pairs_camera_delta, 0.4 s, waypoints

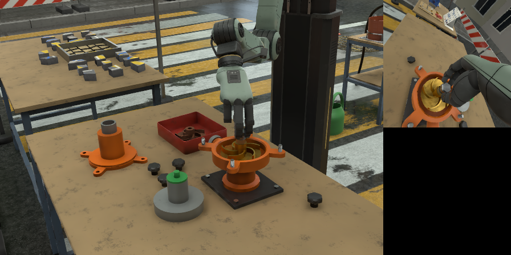R 132 4 1155, 5 91 41, 2 41 -91, 27, tips 13 32 148, 32 77 149, 7 79 150, -14 52 67. Base. Camera 1440, -5 -91 -41

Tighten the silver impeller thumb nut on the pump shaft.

position x=+0 y=+2 z=+1 rotation rx=+0.1 ry=+0.3 rz=+0.1 grip=+12 thumb thumb_x=+3 thumb_y=-8 thumb_z=+0 index index_x=-1 index_y=+9 index_z=+0 middle middle_x=+0 middle_y=+8 middle_z=+0 ring ring_x=+0 ring_y=-2 ring_z=+3 | base forward=+0 left=+0 turn_left=+0.0
